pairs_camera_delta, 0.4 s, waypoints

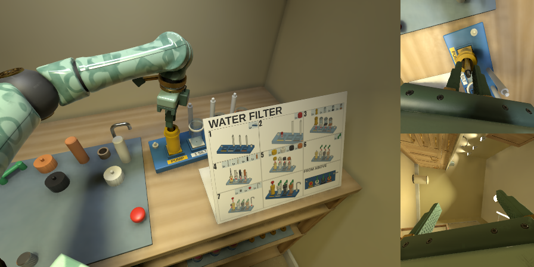R 113 746 218, -77 20 -61, 45 -51 -73, 110. L -89 -40 589, -14 68 72, 17 -70 69, 22. Base. Camera 1425, 0 -71 -71

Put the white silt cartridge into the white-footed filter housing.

R: position x=+0 y=+0 z=+1 rotation rx=+0.3 ry=-0.4 rz=+0.2 | L: position x=-30 y=-42 z=-43 rotation rx=-0.4 ry=+7.8 rz=+6.3 | base forward=+0 left=+0 turn_left=+0.0
